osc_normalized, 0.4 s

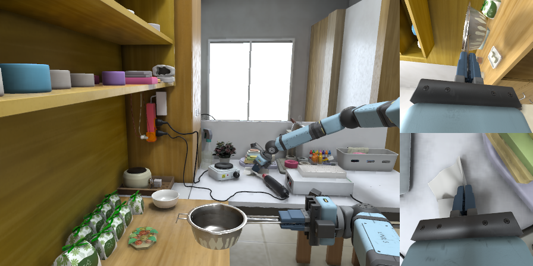R 554 -850 18, 47 -27 -84, -51 -86 0, 2. L 510 83 215, 100 9 -3, -3 0 -100, 4. Camera 596 695 535, 17 -96 -20, -98 -18 0

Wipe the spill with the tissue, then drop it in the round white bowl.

[0.197, -0.045, -0.001, 0.000, 0.000, -0.002, 1.00, -0.002, -0.009, 0.000, 0.000, 0.000, -0.002, 1.00]
